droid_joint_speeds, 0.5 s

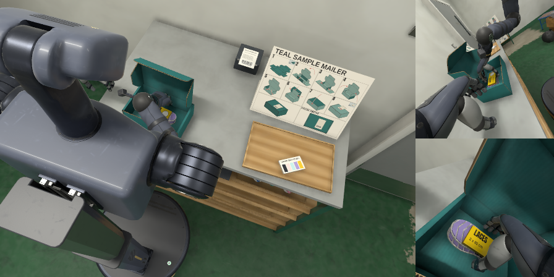R joints 15 -1 -54 96 -20 -85 58, 443 57 866, 0 0 -100, 100 -7 0, 77, tips 15 1 124, 21 93 125, 4 92 126, -13 93 122, -28 94 107. L joints -5 56 -5 106 103 -67 -70, 398 271 960, 6 -27 -96, -23 93 -28, 60, tips 15 -9 125, 21 -84 125, 4 -84 125, -13 -85 121, -28 -87 109. Torso joints 816. Base. Camera -129 -268 1856, 46 7 -88, 32 -94 10

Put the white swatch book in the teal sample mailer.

[-0.15, 0.11, -0.01, 0.69, -0.12, -0.56, -0.07, 0.20, 0.000, 0.000, 0.000, 0.000, 0.000, 0.000, 0.000, 0.000, 0.000, 0.000, 0.000, 0.000, 0.000, 0.000, 0.000, 0.01, 0.00, -0.01, 0.00, 0.00, 0.00, 0.00, 0.37, 0.000, 0.000, 0.000, 0.000, 0.000, 0.000, 0.000, 0.000, 0.000, 0.000, 0.000, 0.000, 0.000, 0.000, 0.000, 0.000, 0.000, 0.000, 0.000]
